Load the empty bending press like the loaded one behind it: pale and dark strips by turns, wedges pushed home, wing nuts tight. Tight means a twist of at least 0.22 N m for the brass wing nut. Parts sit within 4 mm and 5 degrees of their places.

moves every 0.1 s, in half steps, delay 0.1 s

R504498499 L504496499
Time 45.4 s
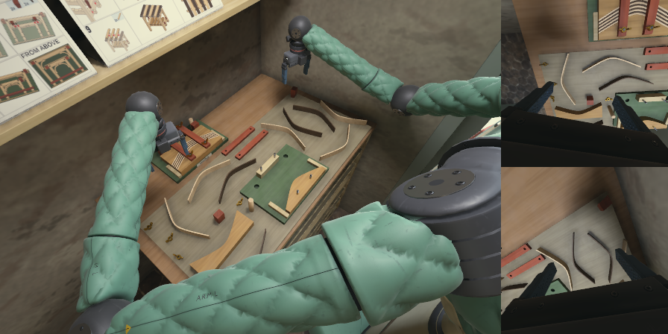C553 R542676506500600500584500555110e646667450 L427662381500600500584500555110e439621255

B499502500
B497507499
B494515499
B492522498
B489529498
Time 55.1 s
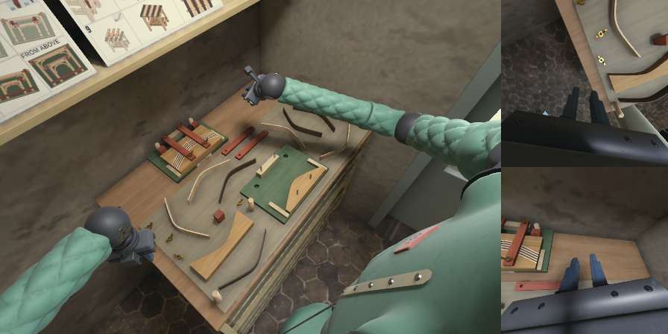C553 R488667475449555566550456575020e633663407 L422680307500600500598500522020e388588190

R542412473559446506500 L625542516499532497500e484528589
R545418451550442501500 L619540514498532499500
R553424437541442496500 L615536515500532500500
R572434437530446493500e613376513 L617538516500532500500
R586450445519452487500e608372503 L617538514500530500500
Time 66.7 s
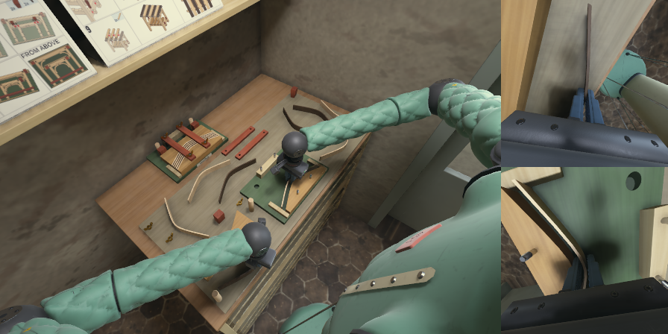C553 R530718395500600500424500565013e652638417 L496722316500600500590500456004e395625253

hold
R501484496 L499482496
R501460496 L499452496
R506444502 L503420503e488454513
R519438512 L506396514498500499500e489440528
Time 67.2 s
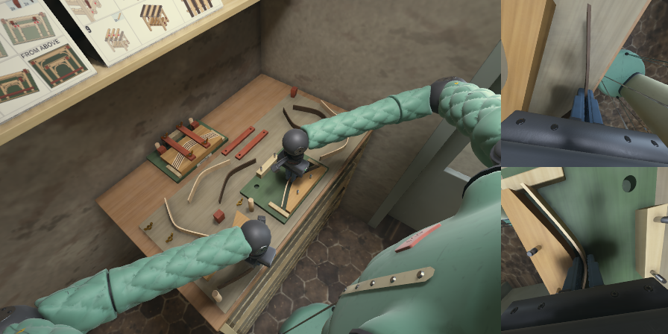C553 R530713395500600500424500565013e652637417 L496716316500600501590500456003e395623253

R547456531 L511404526498512499500e494440540
R580480552 L514436536498534499500
R603496572 L517466541500554500500
R608502576 L515486538500566500500
R608502576 L516492543500572500500
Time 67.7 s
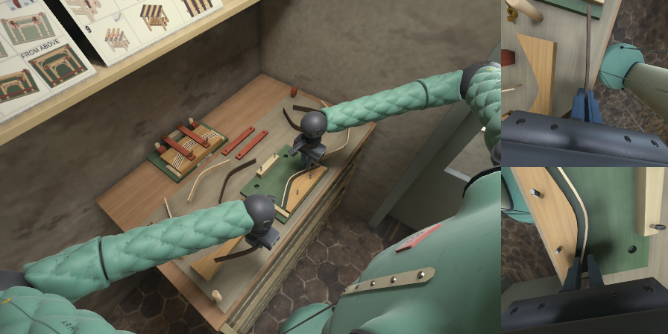C553 R549706408500600500424500565013e669624416 L499699325500600500574499432003e394609264

R603500572500502500500 L518498550500572500500e520460576
R603500572 L518500556502572501500e525460579
R608500576 L519500560502574501500e528462578
R607500573 L521498561500572500500e533470575
R607500573 L523498562500572500500e533468573
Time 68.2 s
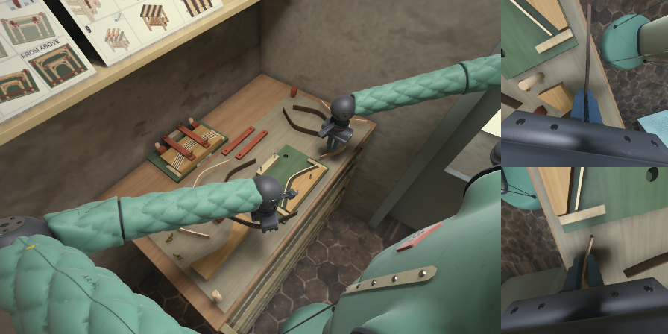C553 R577708428500600500424500565013e691606408 L504699340500600500516500401003e400599283

R592508562 L523498560501572498500e537468570
R560524542 L521498559503572499500
R531528520 L521500559502574501500
R509518505 L519500560500574500500
R501506498 L519498559500572500500
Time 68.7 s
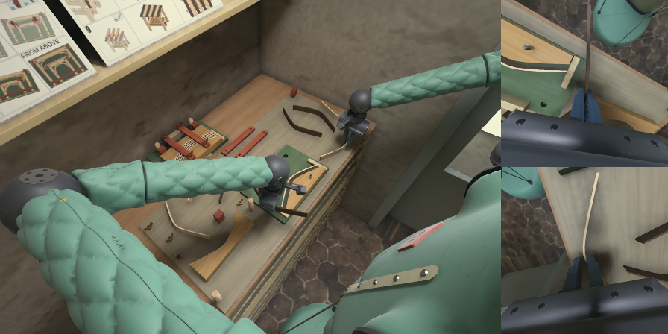C553 R595713441499600500424500566013e700596403 L511699357500600499451499413003e409591300

R499500496 L521498559503574499500
L523498560503574499500
L523498562500574500500e549486557
L521498559500572500500e550484555
L521498559502572501500e546496548
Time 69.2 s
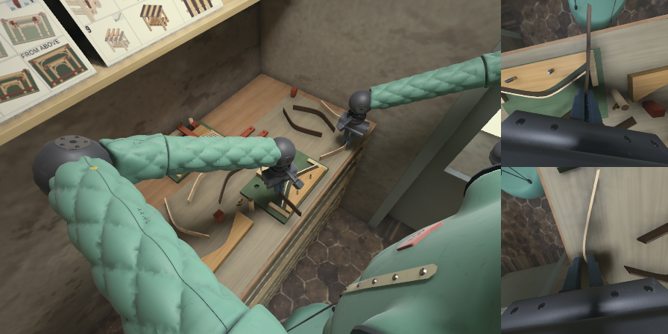C553 R595713440500600500425500566013e699597403 L516700374500600499407500463003e420586314

L521498559502574501500e543504543
L523498562501576498500e547506544
L519500554501572498500e542506538
L514500542502572501500e538508533
L511512531499554502500e537518530
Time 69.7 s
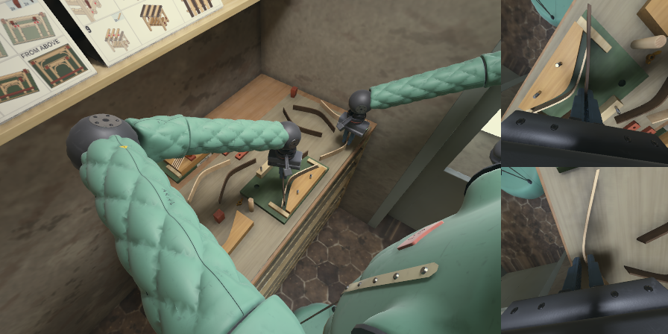C553 R595714441500600500424500566013e699597403 L522700389500600499404501528003e431584325

L509530524494528505500e544526535
L506536514492508506500
L502522507
L500508500
hold
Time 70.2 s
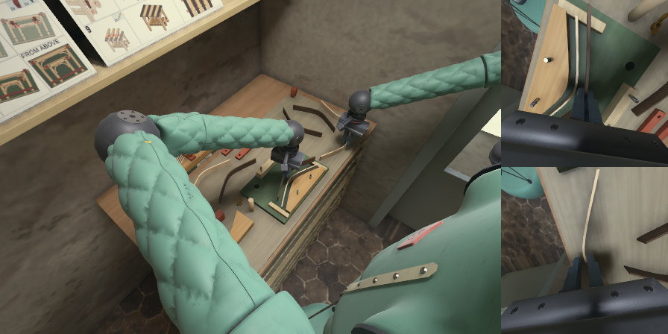C553 R595714441500600500424500566013e699597403 L524707395497600495411499546003e438587331

hold
hold
hold
hold
hold
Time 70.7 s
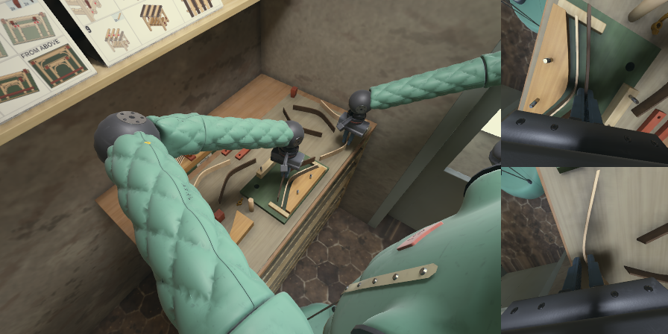C553 R595713440500600500424500566013e699597403 L524707394497600495411499546003e438587331

hold
hold
R499506497500500500507 L499514496499500502500
R501516498 L501532496
R501524498 L504538499
R499524497 L504532501502500501500
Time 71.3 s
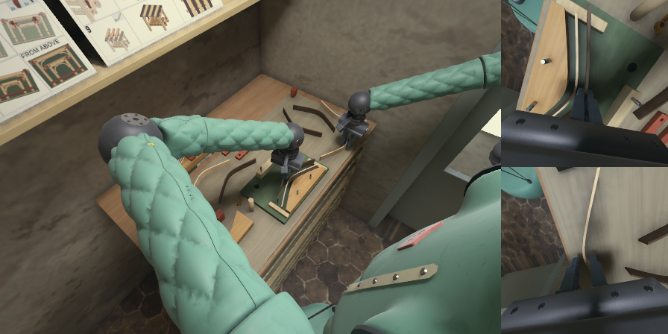C553 R595716441500600500425500566020e699598403 L524711394496600495411499546003e440590331

R499524497 L505526497506500495500
R501520496 L507518490511500493500
R501512496 L513508485
R499504496 L516500482e512508508
L513498485
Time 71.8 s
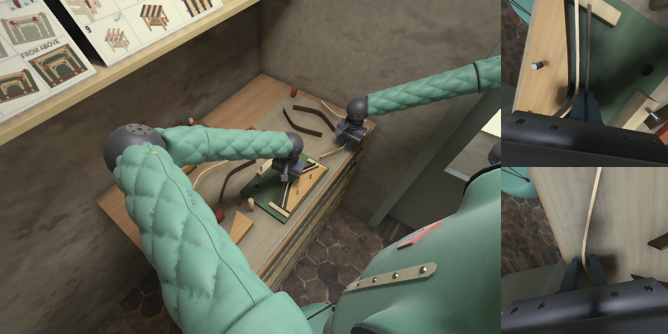C553 R595722441500600500425500566020e697601404 L526717393499600499411499546003e439595330

R501500498 L509498492
L504498495
hold
L496498499
L493498502
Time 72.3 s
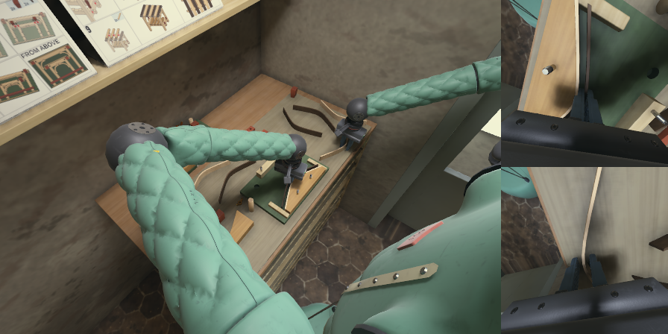C553 R595723441500600500425500566020e697602404 L528718392499600499411499546003e440595331

hold
hold
L499498497
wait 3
R499496497501500498480 L499496497500498500510
L499496497500498500509
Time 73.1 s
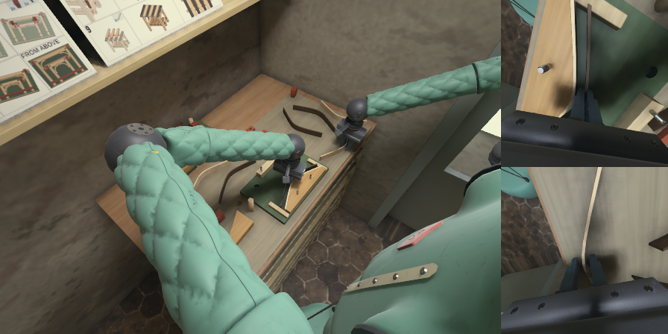C553 R595723441500600500425500566020e697601404 L527718393499600500411500546003e439595331

R499496496500500500500 L501498498500500500500
R501496496 L501498496
R497482495 L501484496
R490454491 L499460496
R481444486500514500500 L494440498
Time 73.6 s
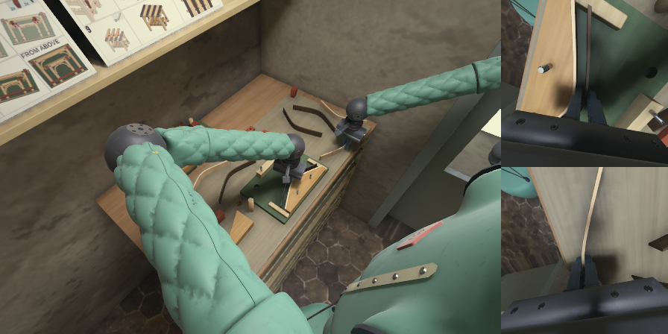C553 R594722441500600500424500566004e697601404 L527717393499600499411500546012e439595330

R475458480500540500500 L487428500e487462494
R463474472500560500500 L477438501500482500500e486468491
R451480468500570500500 L467458504500452500500e481484486
R446482466500572500500 L458482506501426498500e480504483
R444482464500572500500e464534520 L448494511500414500500e479514479
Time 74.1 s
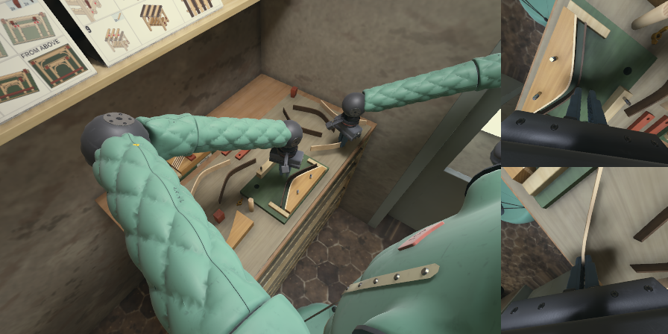C553 R586712435500600500455500589004e696601405 L522702393500600500405500531012e434585327

R444482464500572500500e462532520 L442498511500410500500e479518481
R443480461500574500500 L436498511502404501500e477516478
R445482462500574500500 L436500509502406501500e476518476
R444480459500574500500 L436500509500406500500e478520476
R445480462500574500500 L436498511500406500500e481518479
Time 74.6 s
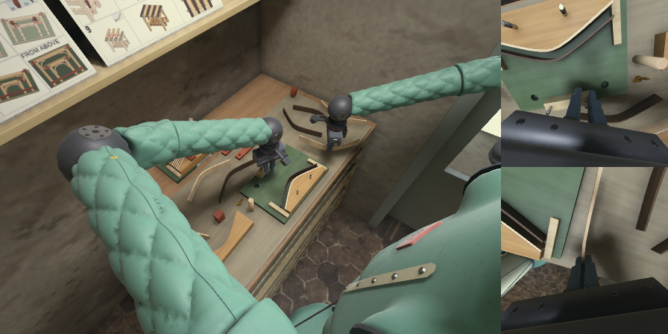C553 R571708426500600500521500598004e688609409 L507702397500600500413500450012e426587320

R443482461500574500500 L436500511499404502500e485516483
R445482462500572500500 L436500511500406500500e488518486
R445480462502574501500 L436498511500406500500
R443482461502576501500 L434498511500406500500
R441482461500576500500 L434500511502404501500e490520486
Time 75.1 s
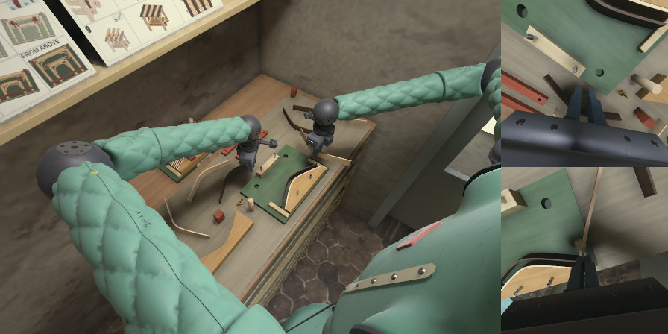C553 R556704417500600500577500564004e679619413 L490703401500600500481500402012e419589313

R444480464500572500500 L438498512502406501500e494514492
R445480462500574500500 L440498511500406500500e493516489
R445482462500574500500 L447504509500412500500e496522492
R443482461500574500500 L454510506500416500500e499526496
R450484465502572501500 L465524506500438500500e506532502
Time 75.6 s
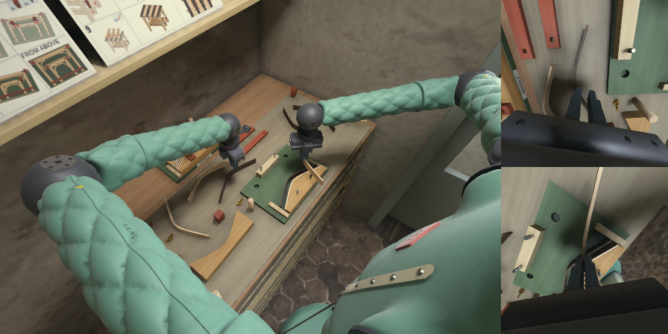C553 R541700408501600500600499500004e666631415 L473704405500600500563500422012e415591307

R457488470502574501500 L472544502499468502500e512540508
R460496473499568502500 L483546501
R459508470497558503500e454542494 L494528500
R465526472495538503500 L499508497
R475544480494518505500 L501498496
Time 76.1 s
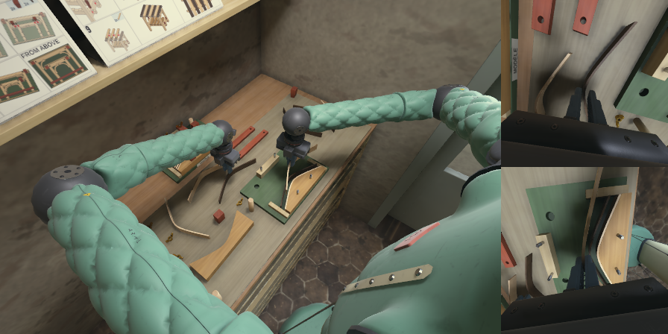C553 R529699401500600499582500442004e654642414 L467713407500600499582500443012e415598307

R487544488494504505500
R495526494497500503500
R499510497
hold
hold
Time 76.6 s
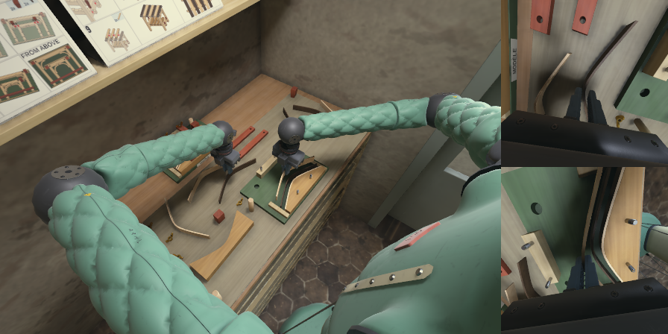C553 R525707398497600495577499436004e652647412 L467713407500600499582500442012e415598307

hold
R501496496
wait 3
R501514498499500502500 L501506498503500499507
R503532499 L503516499
R504536499 L503524499
